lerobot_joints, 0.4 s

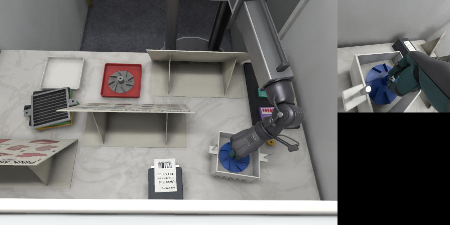R joints -8 85 270 -36 -75 78, 854 10 100, 0 0 -100, 45 -89 0, 11, tips 15 34 122, 23 60 122, 6 59 123, -8 28 64, -17 31 57. Torso joints 704. Base. Camera 1032 -267 902, -40 4 -92, 3 100 3
{"j1.pos": -7.9, "j2.pos": 85.1, "j3.pos": 270.5, "j4.pos": -36.4, "j5.pos": -74.8, "j6.pos": 77.9, "grip.pos": 12, "thumb_x.pos": 14.9, "thumb_y.pos": 33.8, "thumb_z.pos": 121.6, "index_x.pos": 23.5, "index_y.pos": 60.2, "index_z.pos": 122.4, "middle_x.pos": 6.3, "middle_y.pos": 59.5, "middle_z.pos": 122.9, "ring_x.pos": -7.7, "ring_y.pos": 28.3, "ring_z.pos": 64.3, "little_x.pos": -17.1, "little_y.pos": 30.9, "little_z.pos": 56.6, "t1.pos": 703.6, "forward.pos": 0.0, "left.pos": 0.0, "turn_left.pos": 0.0}

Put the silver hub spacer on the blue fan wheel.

{"j1.pos": -7.9, "j2.pos": 84.9, "j3.pos": 270.8, "j4.pos": -36.3, "j5.pos": -74.7, "j6.pos": 78.0, "grip.pos": 11, "thumb_x.pos": 14.8, "thumb_y.pos": 32.8, "thumb_z.pos": 121.6, "index_x.pos": 23.5, "index_y.pos": 61.2, "index_z.pos": 122.4, "middle_x.pos": 6.3, "middle_y.pos": 60.5, "middle_z.pos": 122.8, "ring_x.pos": -7.8, "ring_y.pos": 28.1, "ring_z.pos": 63.9, "little_x.pos": -16.1, "little_y.pos": 30.8, "little_z.pos": 58.1, "t1.pos": 703.5, "forward.pos": 0.0, "left.pos": 0.0, "turn_left.pos": 0.0}
